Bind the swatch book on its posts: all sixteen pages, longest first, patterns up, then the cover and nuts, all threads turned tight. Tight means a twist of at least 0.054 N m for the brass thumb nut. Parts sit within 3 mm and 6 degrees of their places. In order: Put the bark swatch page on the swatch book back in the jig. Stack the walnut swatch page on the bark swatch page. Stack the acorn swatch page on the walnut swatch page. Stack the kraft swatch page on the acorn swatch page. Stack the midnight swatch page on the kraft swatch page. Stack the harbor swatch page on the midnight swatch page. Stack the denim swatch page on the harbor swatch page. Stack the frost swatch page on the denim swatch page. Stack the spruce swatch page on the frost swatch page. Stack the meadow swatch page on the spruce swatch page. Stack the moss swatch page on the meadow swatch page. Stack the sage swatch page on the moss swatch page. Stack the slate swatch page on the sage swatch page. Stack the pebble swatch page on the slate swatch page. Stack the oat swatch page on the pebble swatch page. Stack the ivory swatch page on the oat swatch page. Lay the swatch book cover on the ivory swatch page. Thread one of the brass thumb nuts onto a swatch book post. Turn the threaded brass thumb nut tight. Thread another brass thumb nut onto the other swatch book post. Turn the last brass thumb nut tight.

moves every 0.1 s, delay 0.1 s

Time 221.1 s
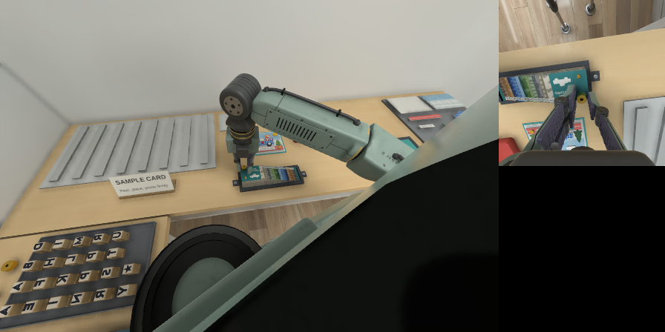C555 R496612328500600499402499481020e574564283 E467555

R500500500501451500500e500516504
R500500500501461500500
R500500499500477500500
hold
hold
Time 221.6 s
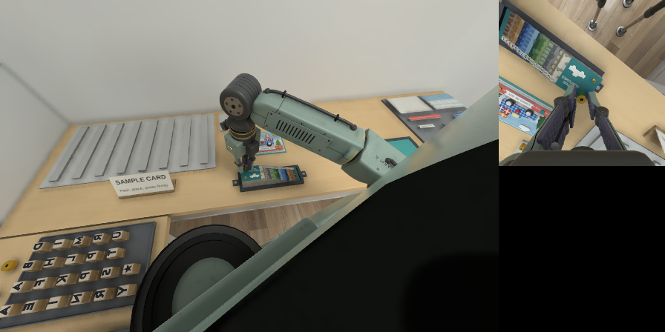C555 R496612328500600500428500430020e573570285 E467555

R500500500500500500500
hold
R500500500500501500489
R500500500500508500500
R500500501500517500500e500491498
R500500501500533500500
R500500501500547500500e500482495
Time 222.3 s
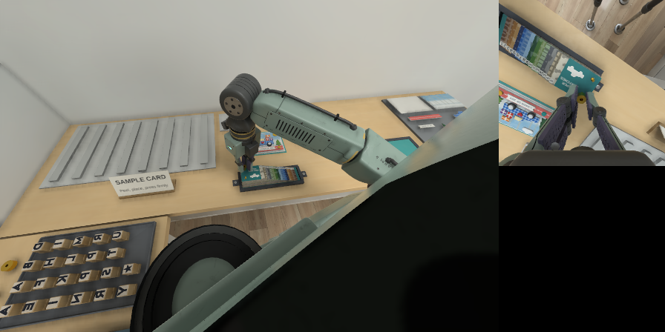C555 R496612328500600500418499443014e573567284 E467555

R500501501500555500494
R500501501500556500500e499482495
R500501501500556500500
R500501500500555500500e498480494
R501501500500556500500
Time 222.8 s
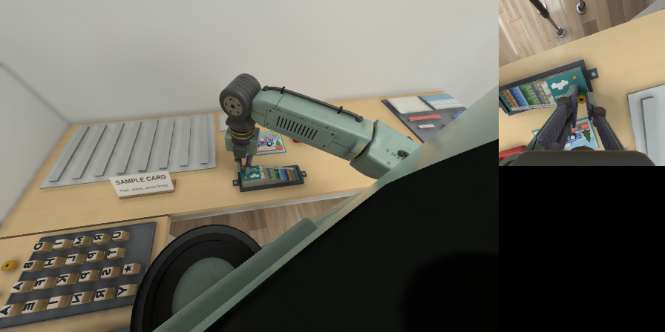C555 R496612329500600500407500536013e573558282 E467555

R501501500500556500500e496477493
R501501500499556500500
R501501500499557500500e495475493
R501501500500555500500
R501501500500555499500e498491498
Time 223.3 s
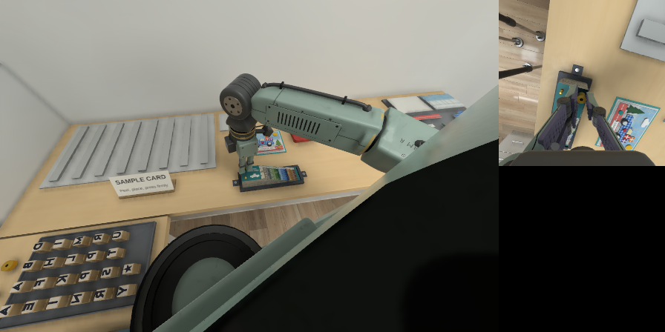C555 R496612329499600500480500598013e571546278 E467555

R501501500499556500500
R500501500499557500500e501505502
R500501499500556500500
R500501499500555500500e500502501
R500501499499555500500e500500501
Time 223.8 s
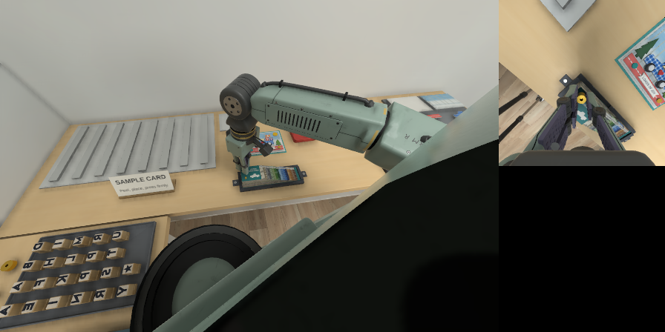C555 R496612328500600500572500570013e571546277 E467555

R500501499499556500500e501504502
R500501500500556500500e500502501
R499501500500555500500e499498500
R499501500500556500500e500501501
R499501500500556500500
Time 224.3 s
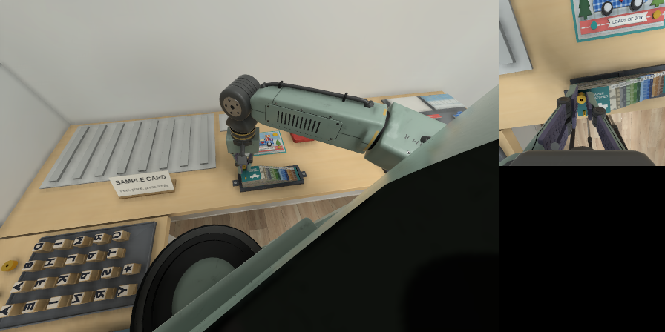C555 R497612328500600500598500478013e571546278 E467555

R499501500500556500500e501502501
R499501500500556500500
R499501500500555501500e501506501
R499501500500554501500
R499501500500548500500
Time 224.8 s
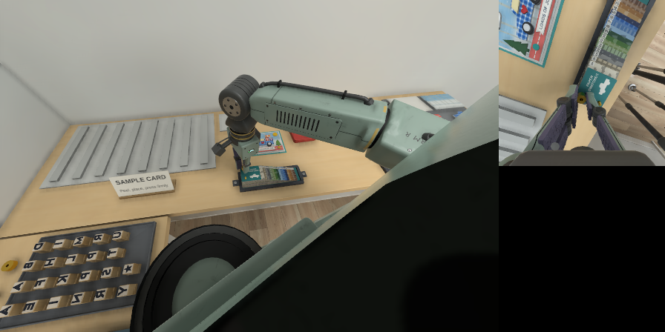C555 R496612328500600500534500406013e571546278 E467555

R499501500500538500500
R499501501500523500500
R499501501500509500500
hold
hold
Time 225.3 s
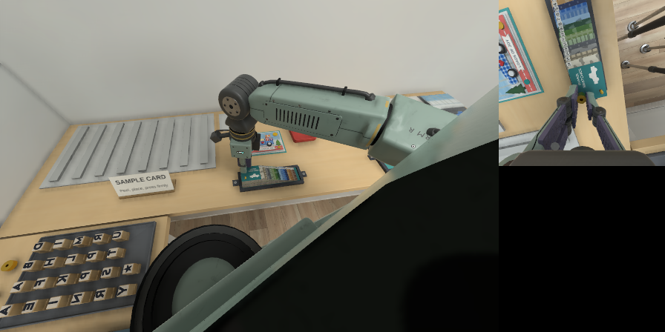C555 R496612328500600500488500401013e570541277 E467555

R500500500500500500500
hold
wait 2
R499500501500491501510
R499500501501481501506
R499500501501466501500
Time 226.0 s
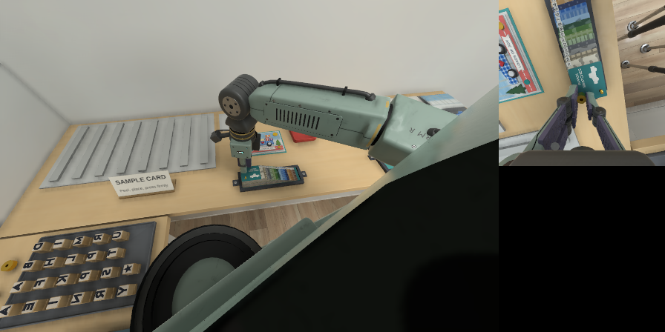C555 R496612328500600500496500400016e571544277 E467555

R500500500500453500500e505519506
R500500500500446499500
R500500500500444499500
R500500500500444500500e504522506
R501500501500445500500
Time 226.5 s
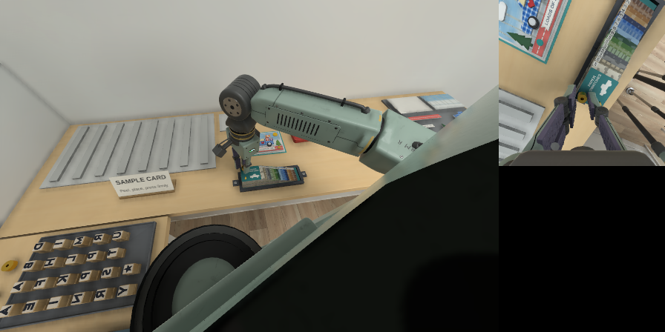C555 R496612328500600500573500432020e573555280 E467555

R501500500501445500500e501519505
R500501500501443500500
R500500500501445499500
R500500500500444499500e500518507
R500500500500444499500e500503502
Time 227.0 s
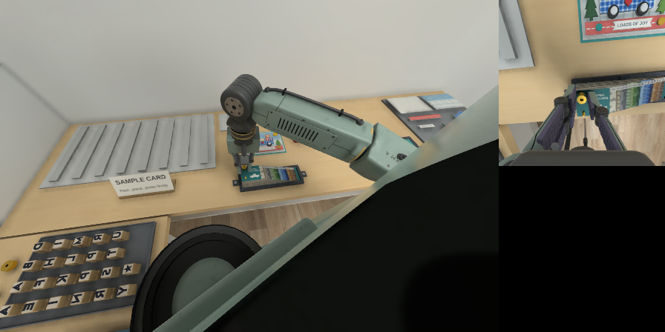C555 R496612328499600501597500524020e574565283 E467555

R500500501500445500500e500495499
R500500501500445500500
R500500501500444500500e500502501
R500501500501444500500e499497499
R500500500501444499500e501501500
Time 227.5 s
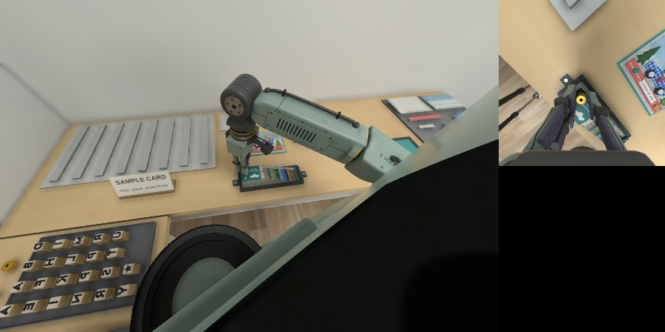C555 R496612329499600500533500595020e574565283 E467555

R499500500501444500500e500497499
R499500500500445500500e500498500
R500500500500445500500e500503501
R500500500500444500500e500500500
R500500500501444500500e500499499
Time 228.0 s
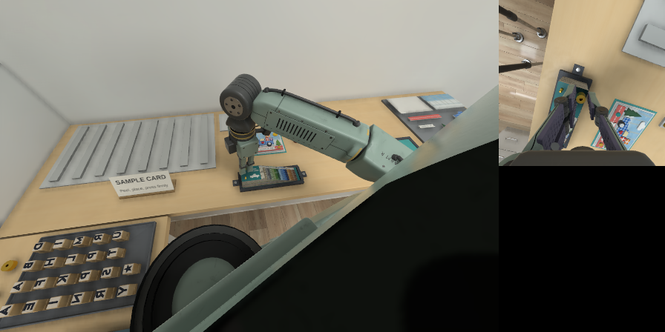C555 R496612329499600500438499578020e574565284 E467555

R500500500501444499500e500501501
R499500500500444500500e500497500
R499500500500445500500e500499500
R500500499500444500500
R500500499501445500500e499500500
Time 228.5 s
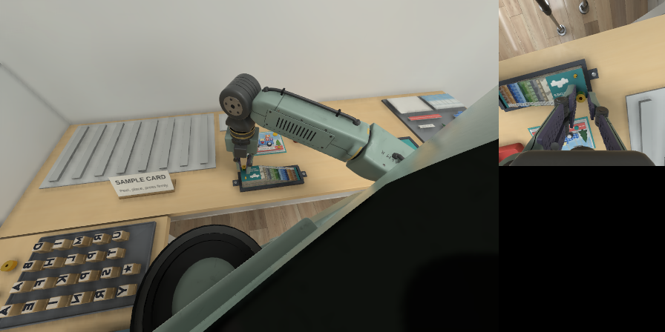C555 R496612329499600500400499491020e573567284 E467555

R500500500501452500500e500495498
R500500500500462499500
R500500500500477500500e499504502
R500500500500491500500
hold
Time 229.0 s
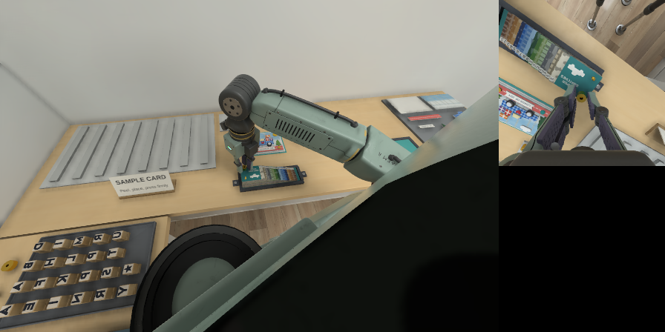C555 R496612329499600500427500431020e573566284 E467555

hold
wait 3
R501500499
hold
hold
hold
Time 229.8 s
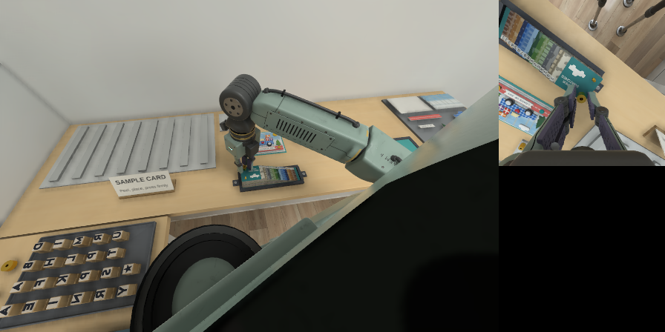C555 R496612328500600500427500431020e574566284 E467555

R500501501500507500489
R500501501499518500500
R500500500499533500500e499488498
R500500500500547500500
R500500500500554500500e499480494
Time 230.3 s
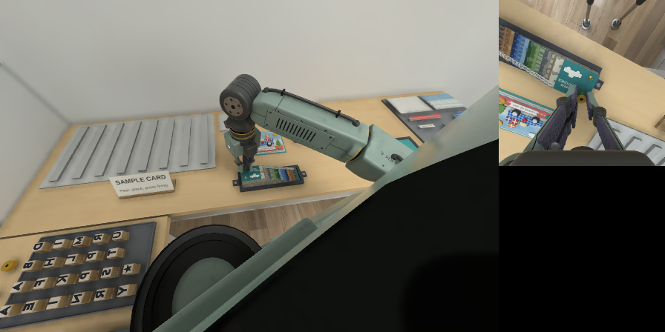C555 R496612328500600500409500459014e574562283 E467555

R500500500500556500494
R500500500500555500500e497478494
R500500500500556500500
R500500500500555500500e496478494
R500500500500556500500e495477494
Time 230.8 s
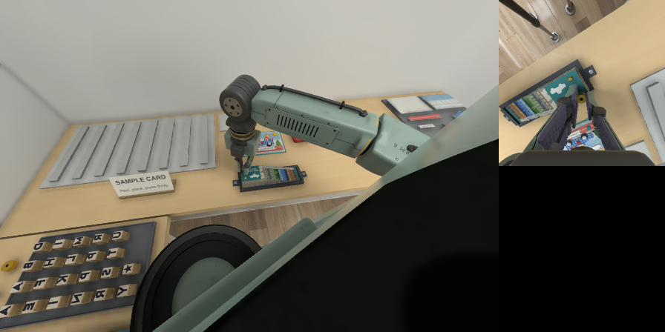C555 R496612329500600500416500555014e572552280 E467555

R500500500500555500500e494476494
R500500500499556500500e498492498
R500500500499556500500
R500500500500556500500e500501500
R500500500500556500500e500500500
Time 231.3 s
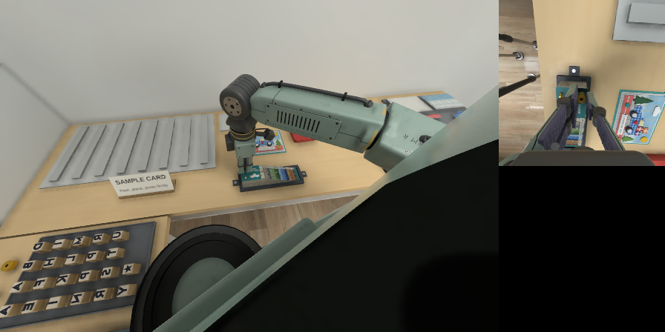C555 R497612328500600500511500599014e571546278 E467555

R499500500500554500500e501504502
R499500500500555500500e501502501
R499500500500555500500
R499500500500557500500e501501500
R499500500500555500500
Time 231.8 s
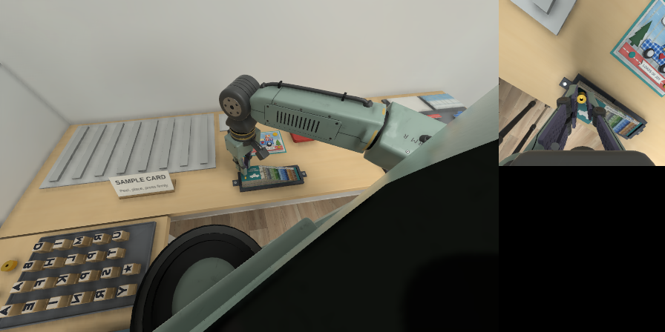C555 R496612328500600500584500554014e571546278 E467555

R499500500500555500500e502503500
R499500500500557500500
R499500500500556500500e502506501
R499500500500556500500
R499500500500555500500e501502500
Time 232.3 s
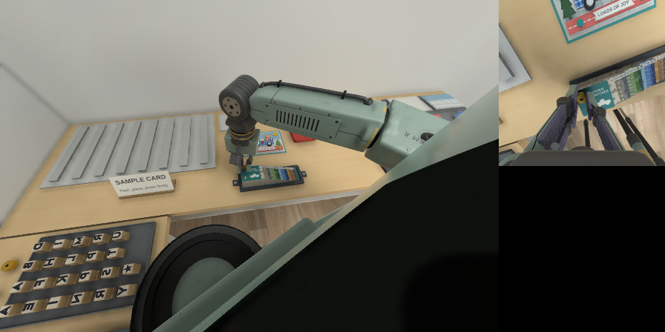C555 R496612328500600499586500450014e571546278 E467555

R500500500500556500500e501500499
R500500500500556500500e501504501
R500500500500555500500e501502500
R499500500500548500500
R500500500500539500500
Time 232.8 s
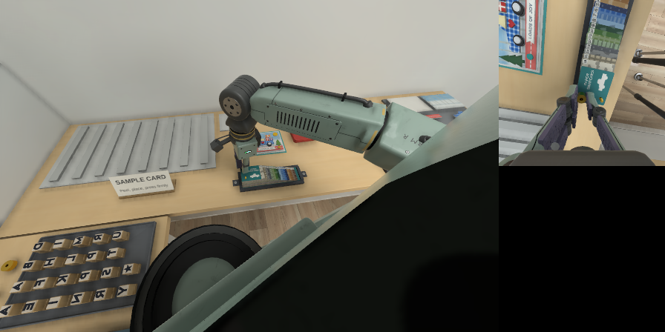C555 R496612328500600500509500400014e571546278 E467555

R500500500500524500500
hold
R500500500500501500500
hold
R500500500500499500510
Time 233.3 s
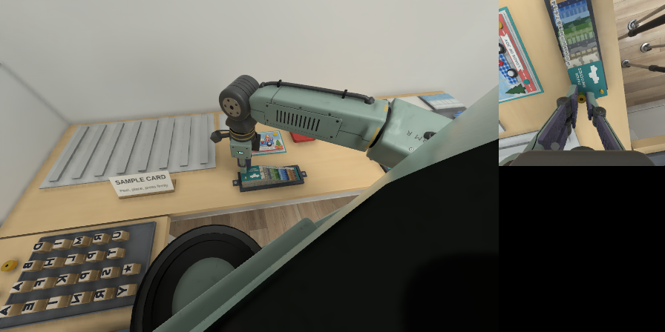C555 R496612328500600500488500401014e571544277 E467555

R500500500500492500506
R500500500500483499500
R501500500500467499500
R501500500500453500500e505518504
R500500500500446500500
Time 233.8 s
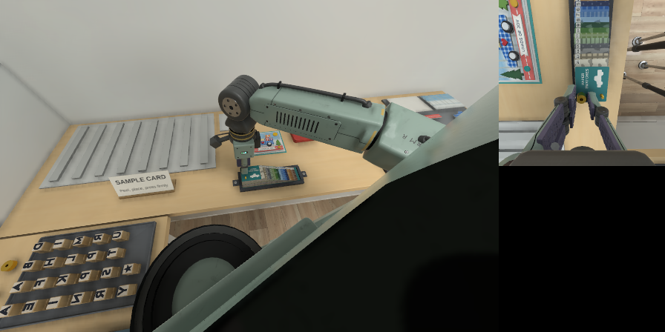C555 R496612328500600500532500405020e572549279 E467555

R500500500500445500500
R500500500500444500500e502522507
R500500500500445500500
R501500500500445499500e501517506
R501500500500444499500
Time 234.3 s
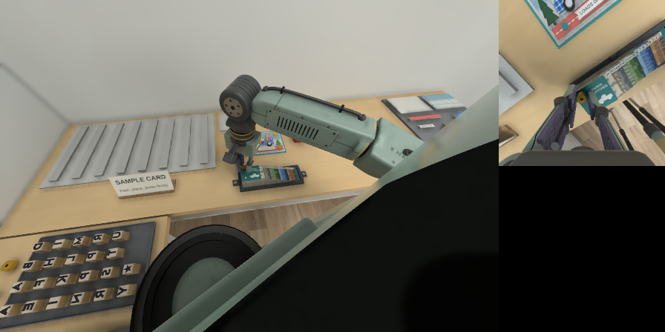C555 R497612328500600500597500475020e574560282 E467555

R500500501500444500500
R499501501499444500500e500512505
R500501501500444500500e499497500
R500500500500444499500e501499500
R500499500500445500500e499503502
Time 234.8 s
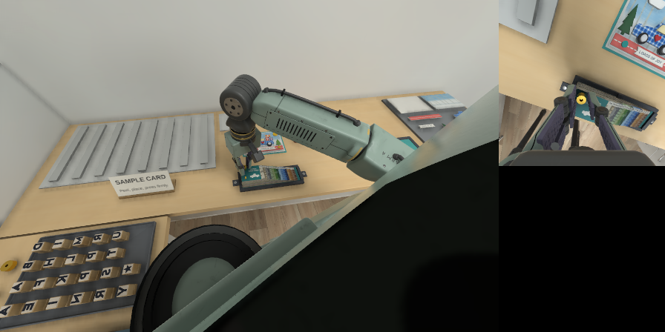C555 R497612329500600500573500568020e574565283 E467555

R500500500500445500500e500498499
R500500500500444500500e500500500
R500500500500445500500e499497500
R499500501500444500500e499495500
R500500500500444500500
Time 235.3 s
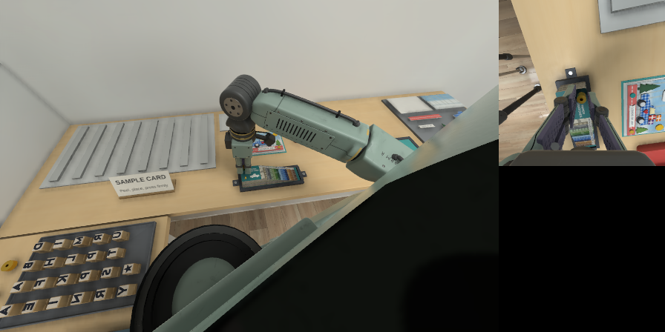C555 R496612329500600500483500599020e573564283 E467555

R500500500500445500500e500503501
R499501500500444500500e499496500
R500500500500444500500
R500500499500444500500e500502500
R500500500500445500500e500496499
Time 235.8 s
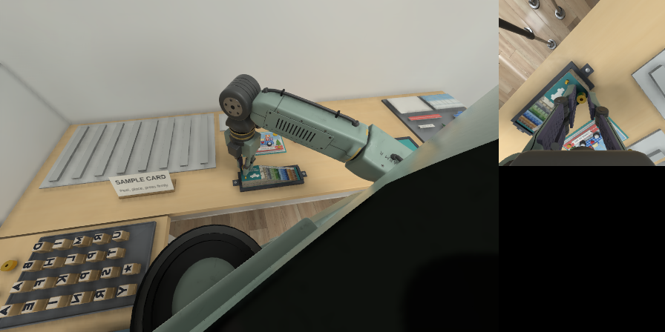C555 R496612329500600500408500539020e573566284 E467555

R500500499500445500500e499501501
R499500500500445500500e500496499
R500500500500445500500e500497499
R500499500500451500500
R500500499500461500500e500512503
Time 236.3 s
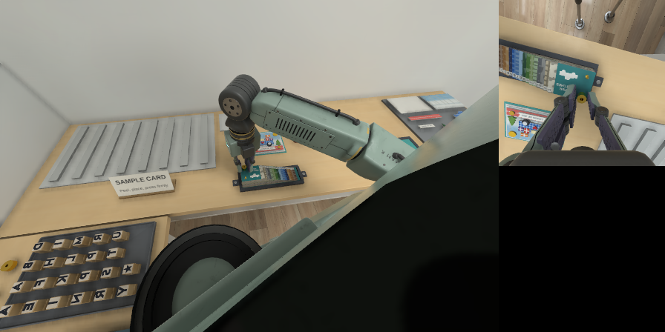C555 R496612328500600500415500447020e573566284 E467555

R500501500500477500500
R500500500
hold
R500500500500500500500
hold
R500500500500501500489
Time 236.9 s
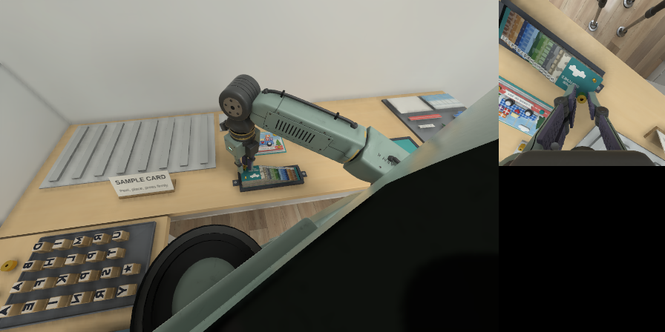C555 R496612328500600500428500431020e573567284 E467555

R500500500500508500500
R499500500500517500500e500491498
R499500500500533500500
R500500500500547500500e500484495
R500500500500554500500
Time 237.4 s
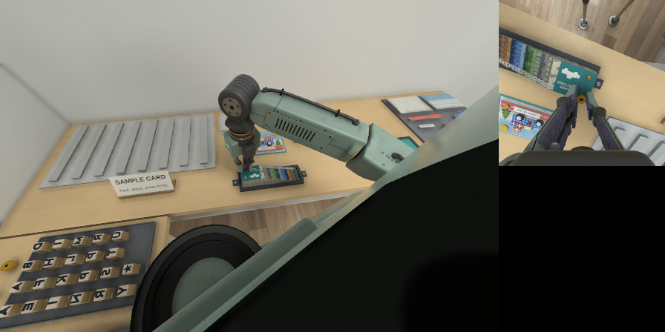C555 R496612328500600500405500469014e573563283 E467555

R500500500500555500494e499480494
R500500500500556500500
R500500500500555500500e498478493
R500500500500555500500
R500500500500556500500e496476493
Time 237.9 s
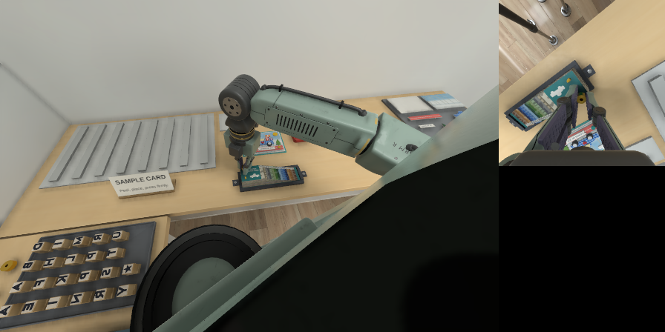C555 R496612329500600500422500563013e572552280 E467555

R500500500500555500500
R500500500500556500500
R500500500500556500500e499495498
R500500499500555500500e500499499
R500500499500555500500e501504501
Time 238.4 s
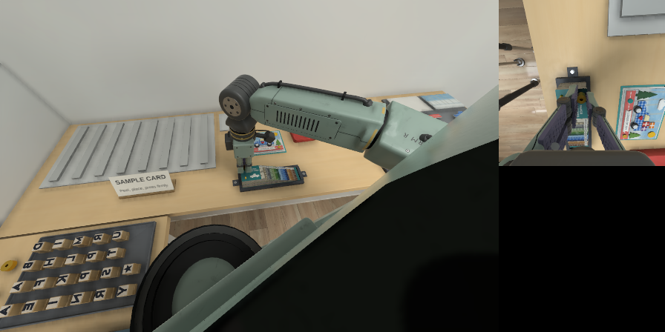C555 R496612328500600500511500599013e571546278 E467555

R500500499500555500500
R500500500500555500500e500502501
R500500500500557500500
R500500500500556500500e500501500
R500500500500555500500e500500500
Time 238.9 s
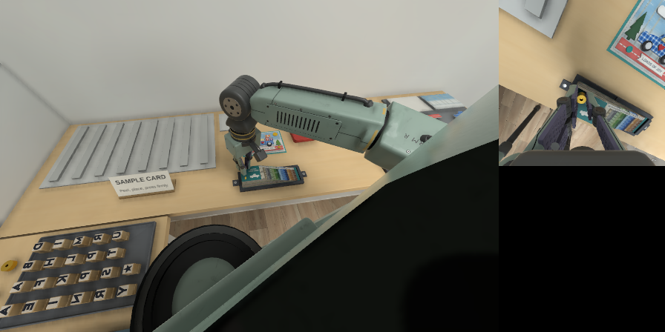C555 R497612328500600500589500546013e571546278 E467555

R499500500500556500500e502504501
R499500500500557500500e500501501
R499500500500556500500e499496499
R499500500500555500500e501501500
R499500500500556500500
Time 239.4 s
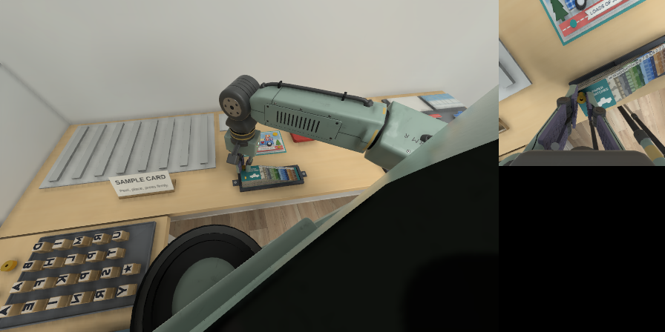C555 R496612328500600500586500450013e571546278 E467555

R499500500500556500500e500502501
R499500500500555500500
R499500500500555500500
R499500500500548500500e499494499
R499500500500539500500e502505502
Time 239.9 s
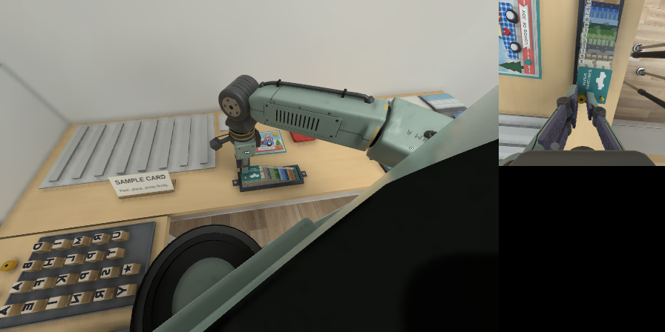C555 R496612328500600500501500400013e570543277 E467555

R500500500500523500500
R500500500500509500500
hold
hold
R500500500500492500510
